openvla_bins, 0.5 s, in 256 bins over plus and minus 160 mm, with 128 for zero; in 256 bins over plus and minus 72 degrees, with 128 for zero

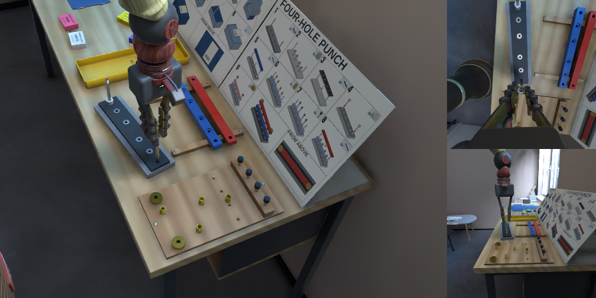R -141 -38 1007, -9 65 76, 80 -41 44, 15. Camera 869, 9 -65 -76

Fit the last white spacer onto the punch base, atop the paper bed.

127 131 130 131 131 126 16
